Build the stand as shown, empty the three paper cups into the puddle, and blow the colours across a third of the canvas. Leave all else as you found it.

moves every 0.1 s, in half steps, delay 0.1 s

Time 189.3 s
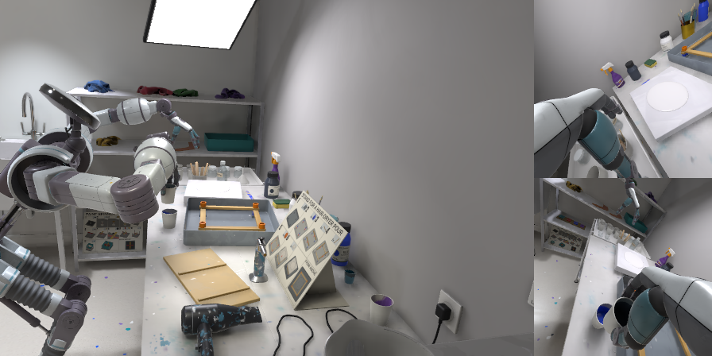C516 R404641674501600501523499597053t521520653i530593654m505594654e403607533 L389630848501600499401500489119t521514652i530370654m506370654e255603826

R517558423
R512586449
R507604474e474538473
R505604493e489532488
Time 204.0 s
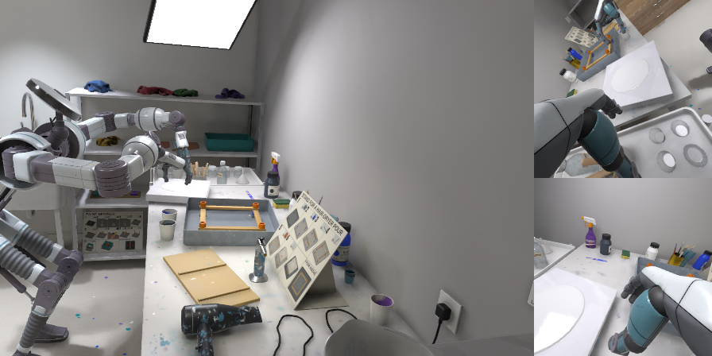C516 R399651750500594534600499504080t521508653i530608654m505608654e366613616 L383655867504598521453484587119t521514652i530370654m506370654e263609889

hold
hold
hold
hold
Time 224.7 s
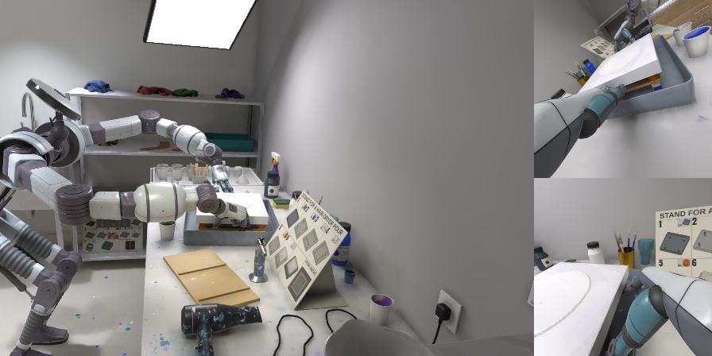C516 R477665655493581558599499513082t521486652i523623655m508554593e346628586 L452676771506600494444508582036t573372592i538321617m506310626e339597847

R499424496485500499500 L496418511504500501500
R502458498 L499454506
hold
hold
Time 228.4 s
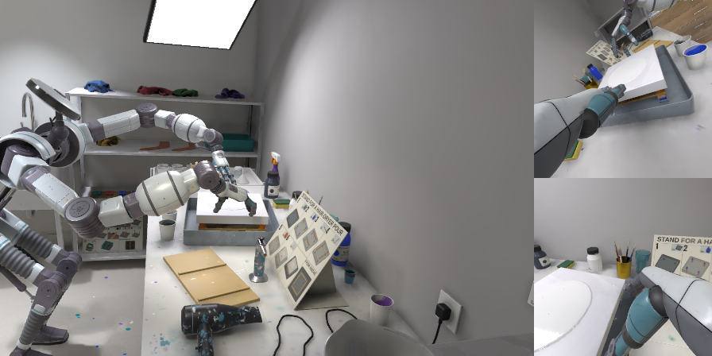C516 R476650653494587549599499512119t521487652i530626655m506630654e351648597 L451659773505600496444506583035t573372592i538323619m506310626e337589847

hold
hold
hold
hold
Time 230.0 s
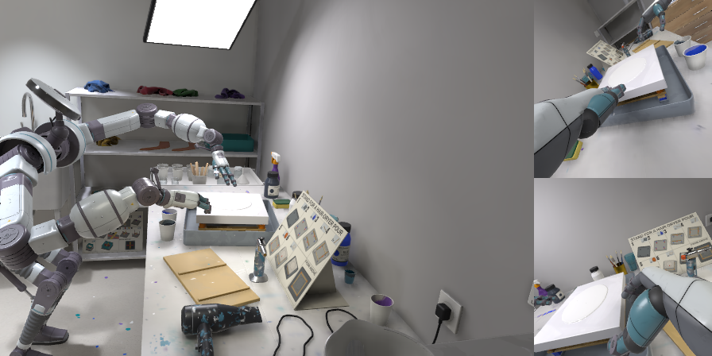C516 R432648649518556581598493483082t522507653i529609654m506609654e297659560 L451659773505600496444506583035t573372592i538323619m506310626e337589847

R443506493518508500500t500504500i500498500m500498500e427468464
R450502494516508499500t500500501i501500500e434462469
R452504496516508499500e437456470
R454504495514506499500t500499500e441452473
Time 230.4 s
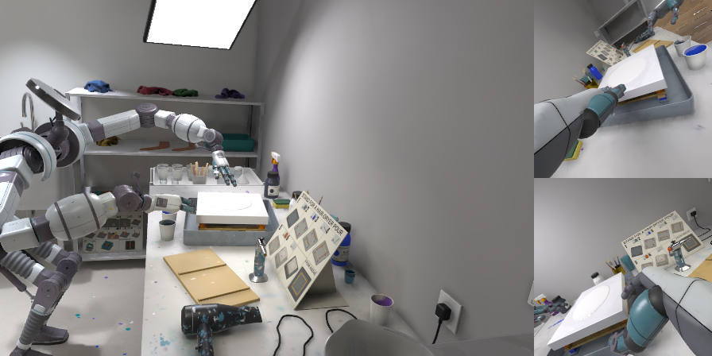C516 R420648648525544586597495475076t522510653i530606654m506607654e281651552 L451660773505600496444506583035t573372592i538323619m506310626e337589847

R458506496514506499500e449468482
R465506499516508499500e454506493
R467506499516508499500e457554509
R462514496514508497500e449582519
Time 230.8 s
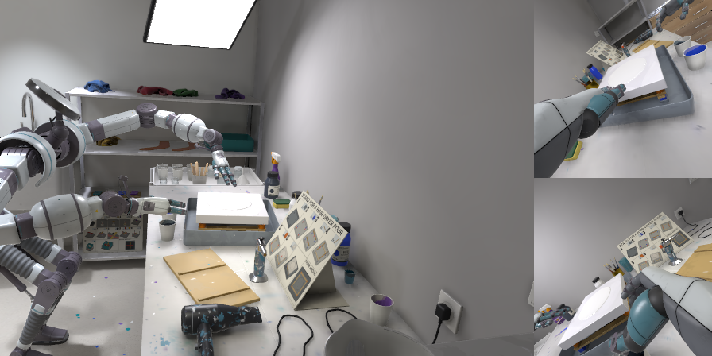C516 R413648647530536589595497469077t522509653i530606654m506607654e273648550 L451659773505600496444506583035t573372592i538323619m506310626e337589847

R452536494512506498500e435588524
R452554494510504500500e434576524
R469560496e453548518
R488550501e477520509
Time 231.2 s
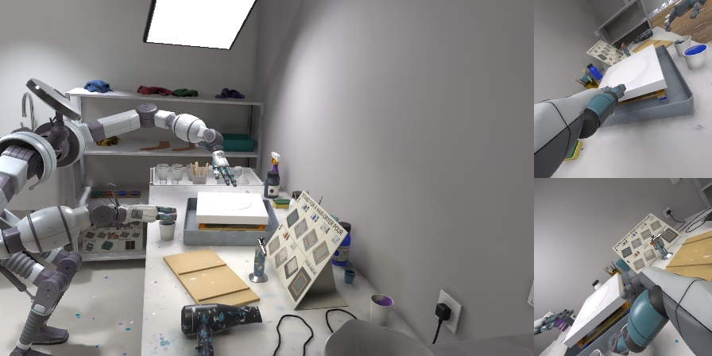C516 R404655646535527590593499464077t522509653i530606654m506607654e261666555 L451659773505600496444506583035t573372592i538323619m506310626e337589847

R498528500500500500500e492504502
hold
hold
hold
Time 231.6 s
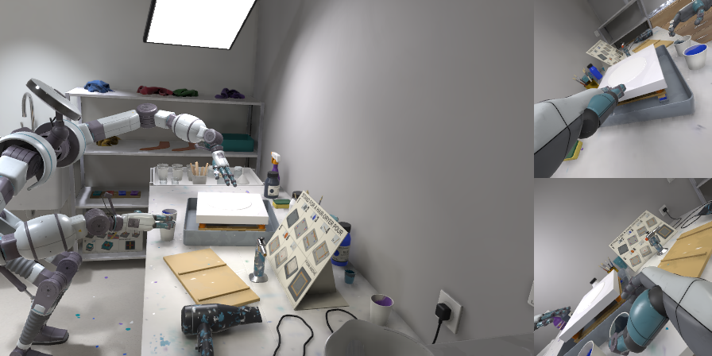C516 R402661646535527590593499464077t522509653i530606654m506607654e257669556 L451660773505600496444506583035t573372592i538323619m506310626e337589847

hold
hold
R504502501
R504504499
R502502500
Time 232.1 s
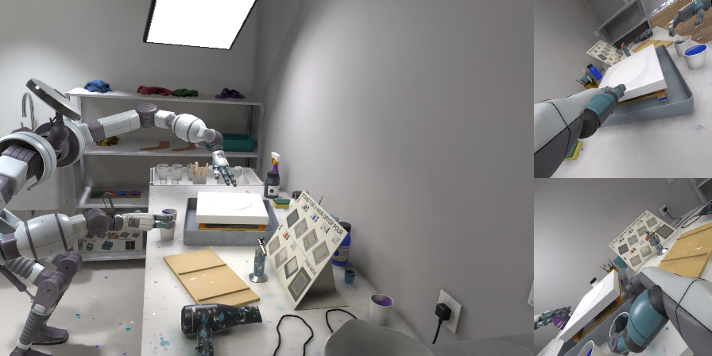C516 R402661646535527590593499464077t522509653i530606654m506607654e258669556 L451659773505600496444506583035t573372592i538323619m506310626e337589847

hold
hold
R500502502
R504510507
R508518517500498500500
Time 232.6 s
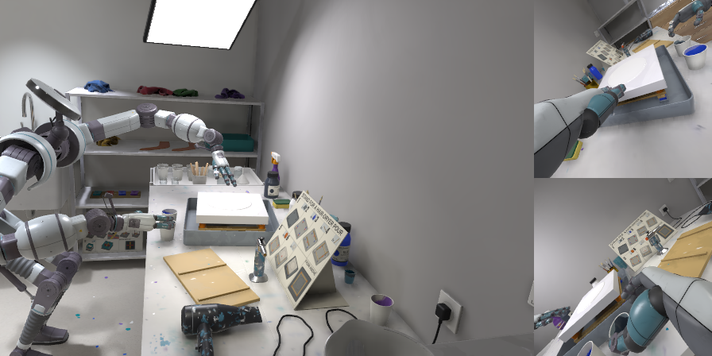C516 R403662646535527590593499464077t522509653i530606654m506607654e258669556 L451659773505600496444506583035t573372592i538323619m506310626e337589847

R511528524
R514538530
R513544532
R512542530
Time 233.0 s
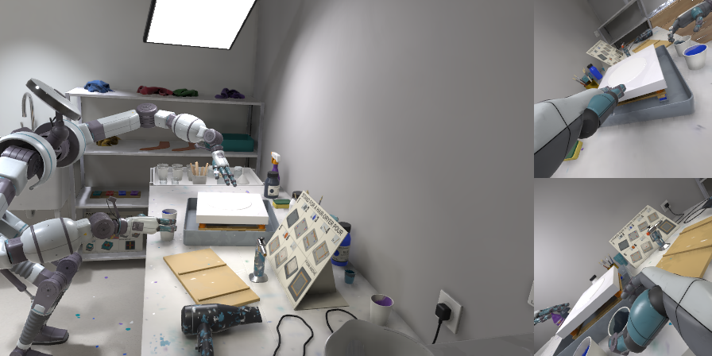C516 R405668651534527590594499465077t522509653i530606654m506607654e261675559 L451659773505600497444506583035t573372592i538323619m506310626e337589847

R509534525
R506526519
R502514510
R501504504
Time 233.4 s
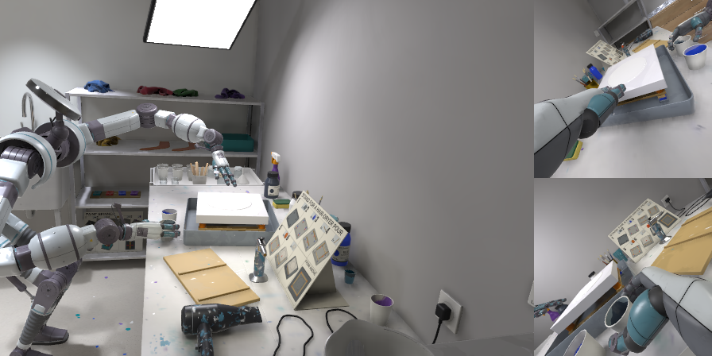C516 R407675657534527590594499465077t522509653i530606654m506607654e264684564 L451659773505600497444506583035t573372592i538323619m506310626e337589847

R500500500
hold
Rt500502500i499497500m500498500
Rt500506500i499494500m500495500
hold
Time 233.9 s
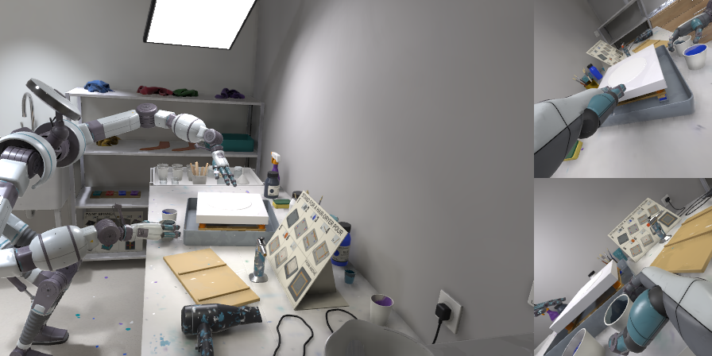C516 R407676657534527590594499465077t522509653i530606654m506607654e264684565 L451659773505600496444506583035t573372592i538323619m506310626e337589847

Rt500505500i500495500m500495500
Rt500504500i500495500m500495500
Rt500504500i500495500m500495500
Rt500504500i500495500m500495500
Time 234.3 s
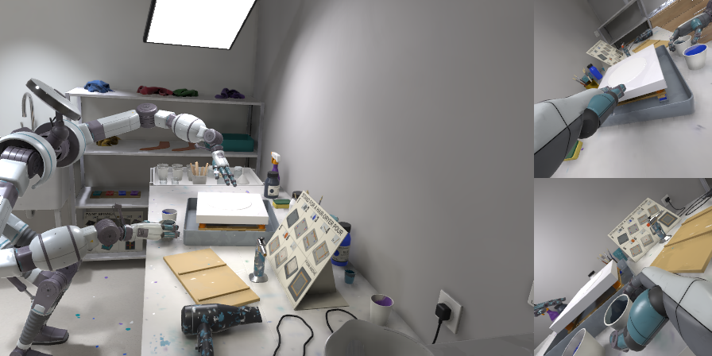C516 R407676657534527590594499465064t522515653i530599654m506601654e264684565 L451659773505600496444506583035t573372592i538323619m506310626e337589847

Rt500499500i501500500m500495500
Ri500501500m500495500
Rm500495500
Rt500504500i500498500m500501500
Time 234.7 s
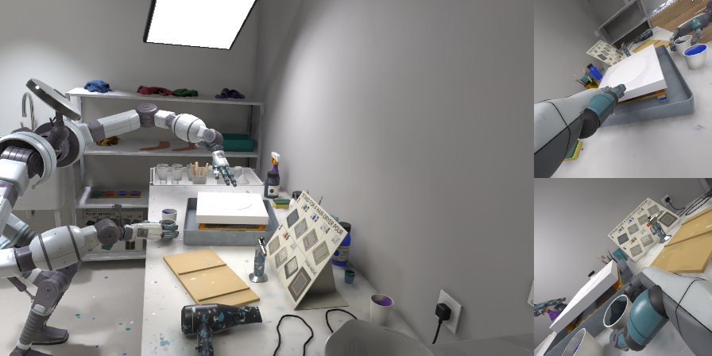C516 R407676657534527590594499465060t522516653i530597654m506595655e264684565 L451659773505600496444506583035t573372592i538323619m506310626e337589847

Rt500507500i500496500m500501500
R500496500
R500476500m500498500
R500450500t500505500i500496500
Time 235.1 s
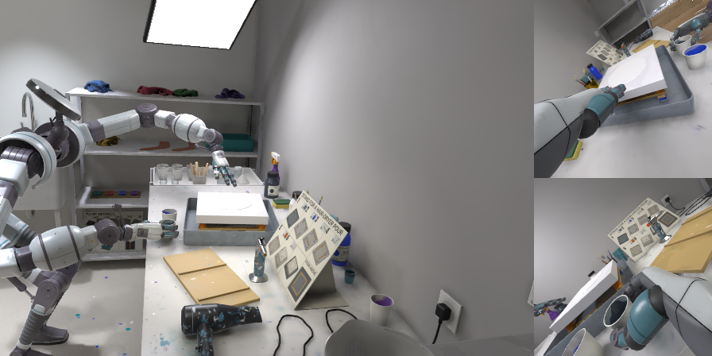C516 R407675657534527590594499465058t522518653i530596655m506596655e264684565 L451659773505600496444506583035t573372592i538323619m506310626e337589847

R500422500
R500402500m500497499e528462480
R502394502e536456478
R507396505e543458483
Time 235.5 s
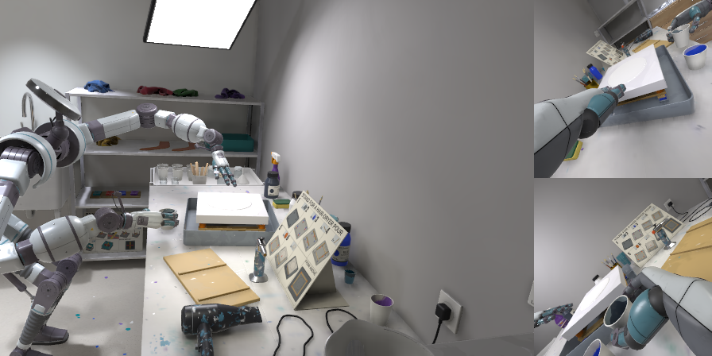C516 R407657657534527590594499465056t521518653i530595655m506594655e270677561 L451659773505600496444506583035t573372592i538323619m506310626e337589847

R522408510e556452484
R538418515e570456492
R553438520e583506524
R567460525500502500500e597562562
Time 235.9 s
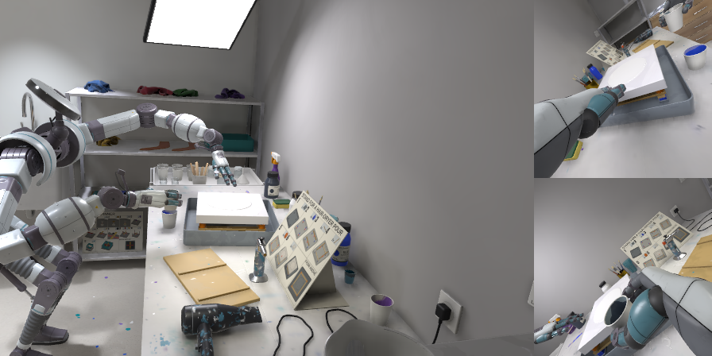C516 R411640659534527590594499465056t521518653i530595655m506594654e280670559 L451659773505600497444506583035t573372592i538323619m506310626e337589847

R576476531e601566573
R587488535502504500500t500506499i500496499e598544567
R594494538
R596500539500504498500
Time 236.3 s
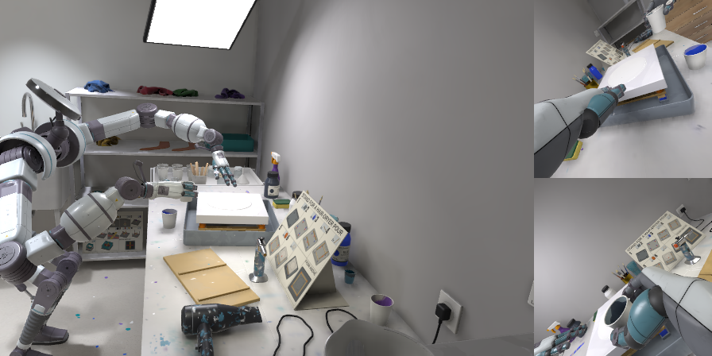C516 R430634666535527590593500464055t521519653i530594654m506594654e306681575 L451659773505600497444506583035t573372592i538323619m506310626e337589847

R598502539
R600502538500504500500
R600502538500506500500
R598504539
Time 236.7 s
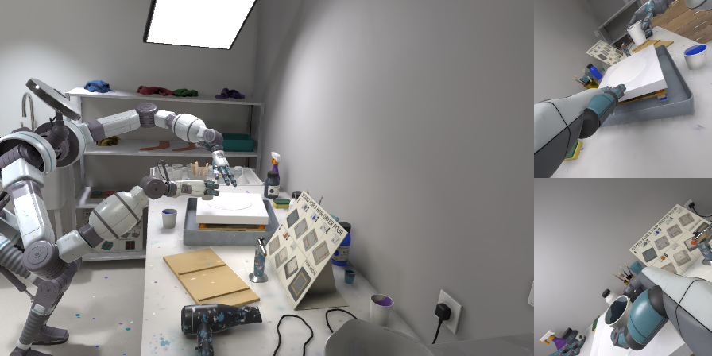C516 R451633674536527589593499463054t521520653i530594654m506594654e325683590 L451659773505600497444506583035t573372592i538323619m506310626e337589847

R587512533498504498500
R553526520491504496500
R522534506482504492500e505498503
R503520495473502489500
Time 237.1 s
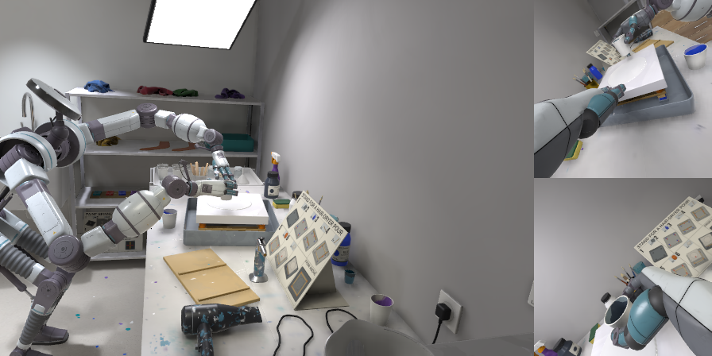C516 R466637681538530587592496461054t521520653i530594654m506594654e333682598 L451660773505600496444506583035t573372592i538323619m506310626e337589847

R499500494468502486500
R500492498467502487500
R500492502467500487500
R500492502467500487500
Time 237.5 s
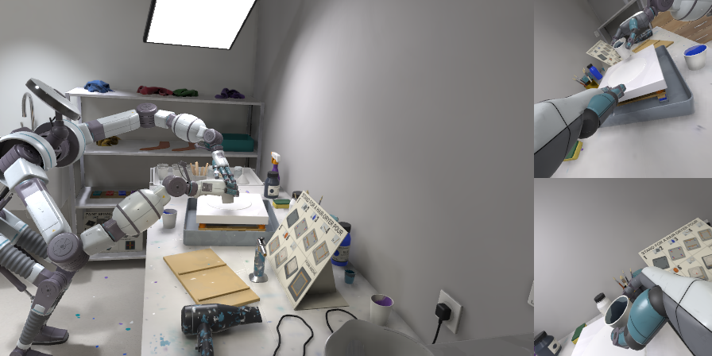C516 R467638680543546578590478463053t521520653i530594654m506594654e334677595 L451659773505600497444506583035t573372592i538323619m506310626e337589847

R498494500467500487500t501504500m500498500
R498494502465500489500
R498492502467500489500
R499496504473500489500
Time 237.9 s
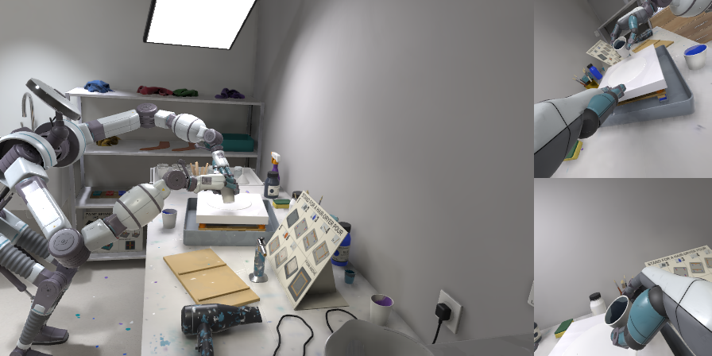C516 R467637679548560564588461471053t522520653i530594654m506593654e336672593 L451659773505600497444506583035t573372592i538323619m506310626e337589847

R498498502482500493500
R498498500491500498500
hold
hold
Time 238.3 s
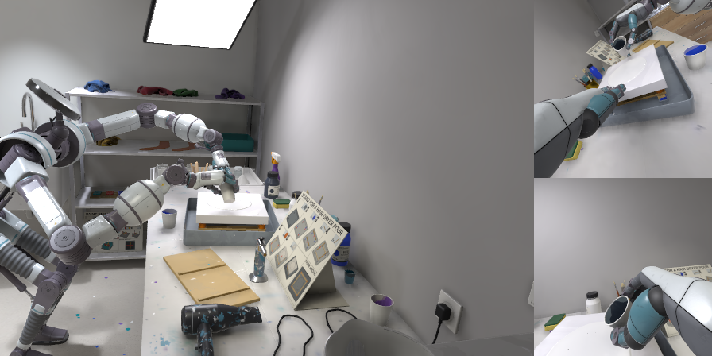C516 R467637679550565557586454476053t522520653i530594654m506593654e337671593 L451659773505600496444506583035t573372592i538323619m506310626e337589847

hold
hold
hold
hold
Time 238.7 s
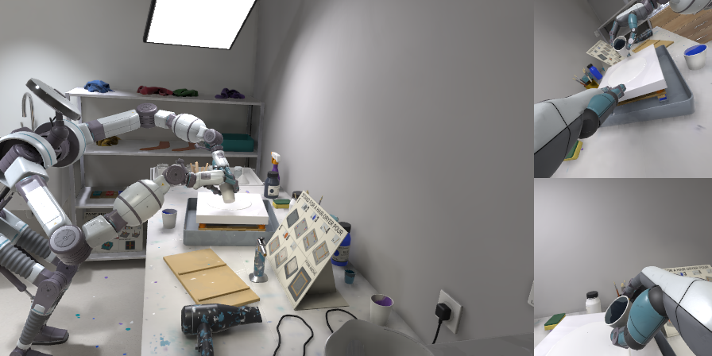C516 R467637679550565557586454476053t522520653i530594654m506593654e337671593 L451659773505600496444506583035t573372592i538323619m506310626e337589847

hold
hold
hold
R500500502493500495500 L492486510500498500500
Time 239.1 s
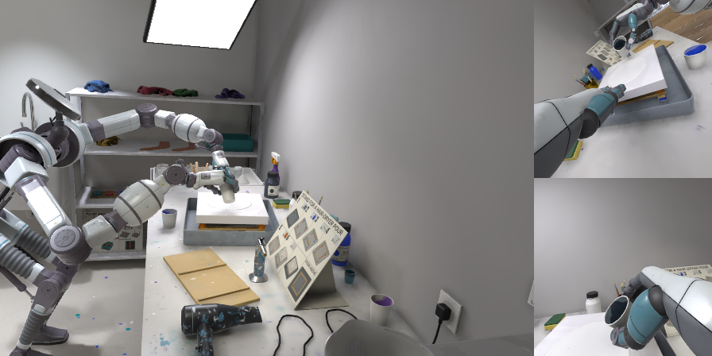C516 R467637679550565557586454476053t522520653i530594654m506593654e337671593 L451659773505600496444506583035t573372592i538323619m506310626e337589847

R501500504484500491500e503488493 L478474523500494500500
R497498507475500489500 L456468546500488500500
R496496509470500486500 L438474564500482502500
R496498511468500486500 L430476576500480502500
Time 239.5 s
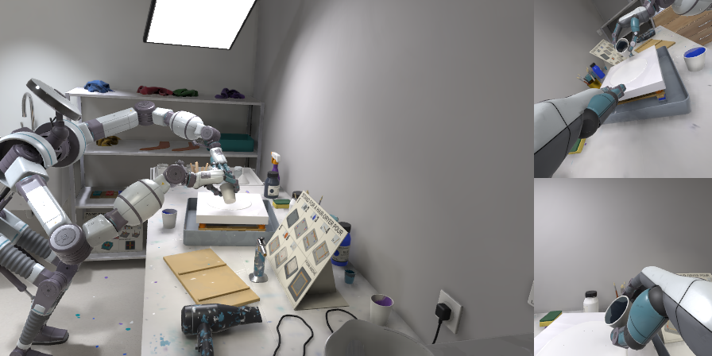C516 R467637680555568548582446483053t522520653i530594654m506593654e337668592 L445655780505600497439506579035t573372592i538323619m506310626e327584855

R496502509468500486500 L428480576500480502500
R498504509468500486500 L430480576500482502500
R498504509467500487500 L430478574500482502500
R496502511467500487500 L430478574501480504500e410486547
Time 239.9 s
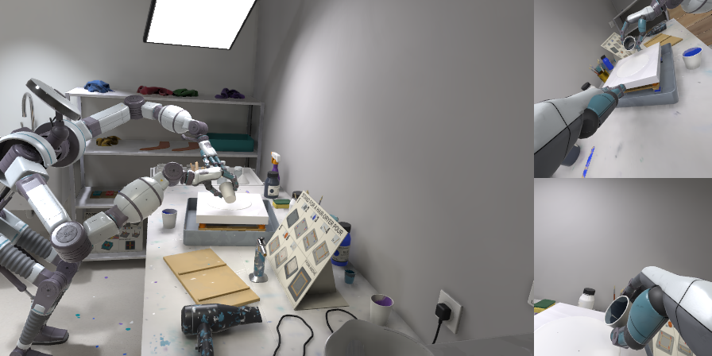C516 R467638681561571534577436495053t522520653i530594654m506593654e338667592 L431651794505600498429505571035t573372592i538323619m506310626e312580865

R494502511467500487500 L430478576501480504500e411490543
R495506513467500489500 L430478576501480504500
R495506513467500489500 L430480576500480502500
R495508515467500489500 L430480576500480502500
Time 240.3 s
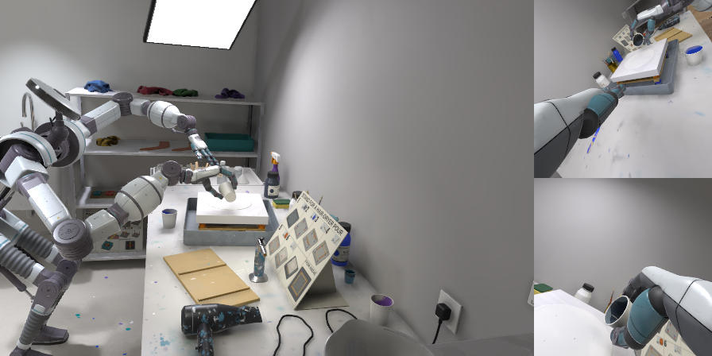C516 R466639683569571514570430514053t522520653i530594654m506593654e340665592 L414645812504600498418504558035t573372592i538323619m506310626e287581878

R495506513467500489500e506488499 L428478576501480504500
R495506513467500487500e506486499 L430476574501482504500
R495504513467500487500 L430478574501482504500
R495506515469500488500 L430480576503480504500
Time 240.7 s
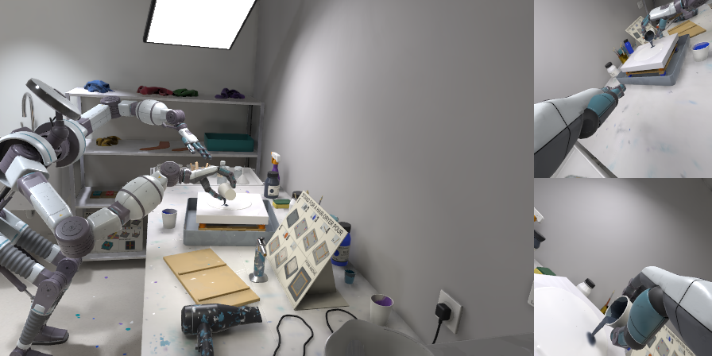C516 R465640685576565496563429532053t522520653i530594654m506593654e341662592 L398641828503600498411504545035t573372592i538323619m506310626e267591886

R495506515469500488500 L430478578503480504500
R493504516467500489500 L429478578501480504500
R493504516467500489500 L429476578501480504500
R495502513473500489500 L429478578501480504500
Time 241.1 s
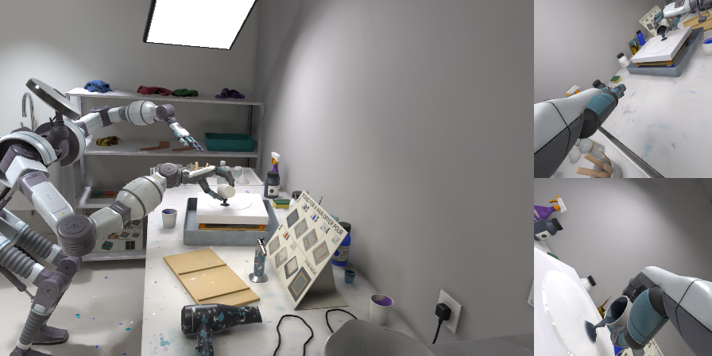C516 R464640688581555482556434549053t522520653i530594654m506593654e343661594 L383637844502600498405503531035t573372592i538323619m506310626e251611890

R498502509480500492500 L432478574503480504500
R499502504489500496500 L444482563503484504500
R498502502496500499500e504492497 L457486548503488504500
R500502502498500500500 L477492527
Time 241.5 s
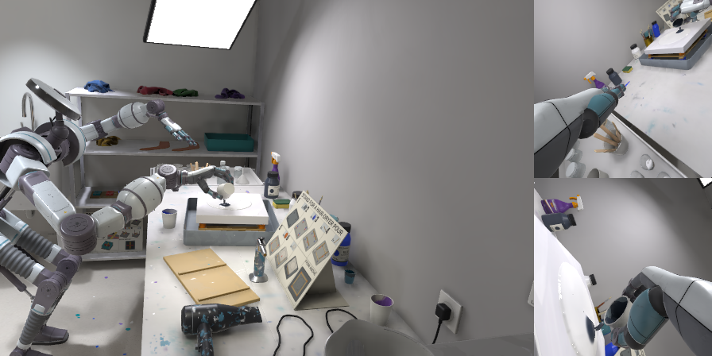C516 R463640689584548475553437557053t522520653i530594654m506593654e344660594 L370633858502600498402502519035t573372592i538323619m506310626e244629890

R500500502498500498500 L492496510
R500500500496500499500 L500498502500500502500
R500502500 L500500500
R500500502498500498500
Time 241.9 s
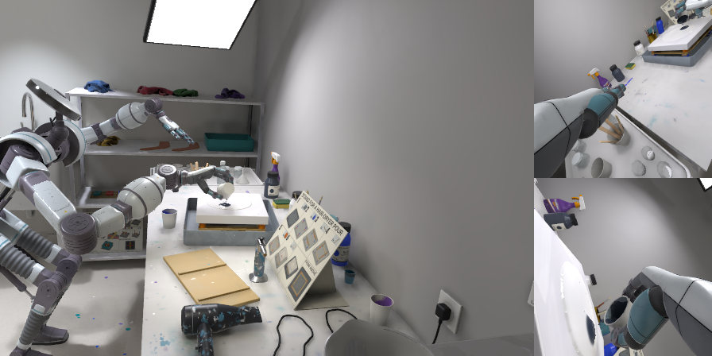C516 R463641689584547474553439559053t522520653i530594654m506593654e344660594 L368632860501600499401501517035t573372592i538323619m506310626e244630890

R498500502496500499500
R498500502496500499500
R500500500498500498500
R500502502498500498500
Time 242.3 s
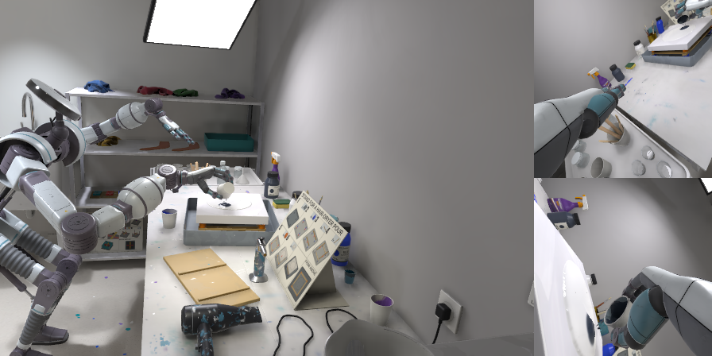C516 R463640690585546473552440560053t522520653i530594654m506593654e344660594 L368632861501600499401501517035t573372592i538323619m506310626e244629890

R500500502496500499500
R498500502496500499500
R498500500496500499500
hold
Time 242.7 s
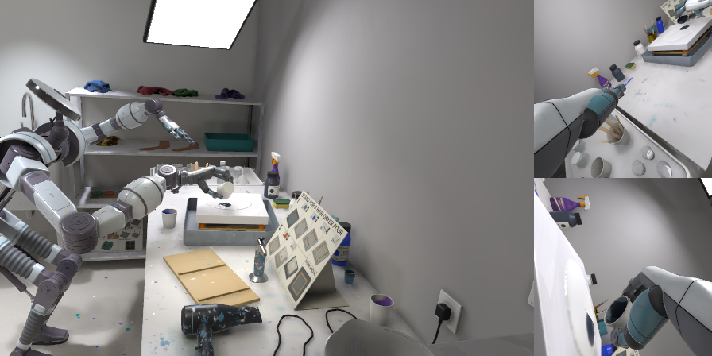C516 R463641690585544471552441562053t522520653i530594654m506593654e344660594 L368632861501600499401501517035t573372592i538323619m506310626e244629890

R500500502498500498500
R498502502496500499500
R498502502496500499500
R500500502498500498500
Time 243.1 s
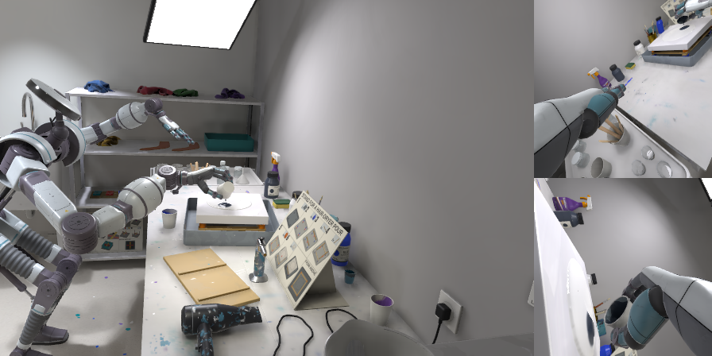C516 R463641690585543470551442564053t522520653i530594654m506593654e345659594 L368632861501600499401501517035t573372592i538323619m506310626e244629890

R500500502498500498500
R498500502496500499500
R498500502496500499500
R500500502498500498500
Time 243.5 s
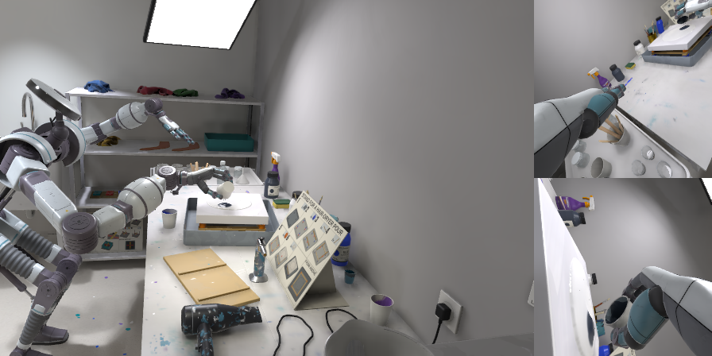C516 R463641690586541469551443565053t522520653i530594654m506593654e345659595 L368632861501600499401501517035t573372592i538323619m506310626e244629890

R500500500498500498500
R500500500
hold
hold
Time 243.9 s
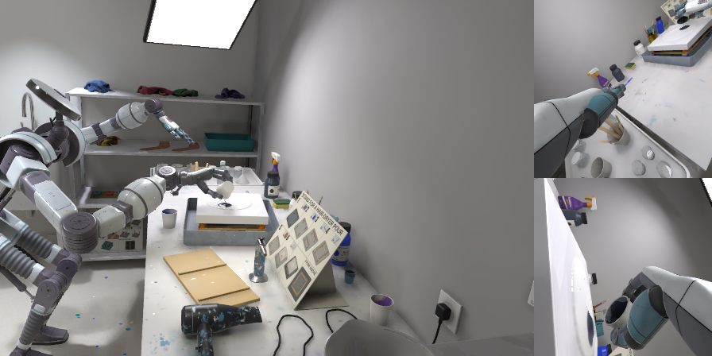C516 R463641691586540469550444566053t522520653i530594654m506593654e345659595 L368632861501600499401501517035t573372592i538323619m506310626e244629890

hold
hold
L502500500
hold
